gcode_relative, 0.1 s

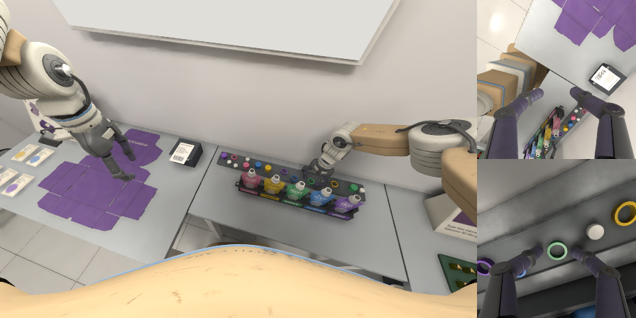R 430 -339 19, 0 0 -100, -66 -75 0, 40, tips 0 -28 146, 0 28 146. L 307 278 340, 0 0 -100, 95 32 0, 40, tips 0 29 146, 0 -28 146. Base. Head 0 55. Camera 88 1 685, 57 0 -82, 0 -100 0

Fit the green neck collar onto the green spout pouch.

T1 G91 G1 X-0.5 Y-0.5 Z-0.5 A0.0 B0.0 C0.0 S32.4
T1 M100 (thumb) 0.0 2.6 0.0
T1 M100 (index) 0.0 -1.9 0.3
T2 G91 G1 X0.0 Y0.0 Z0.0 A0.0 B0.0 C0.0 S40.0
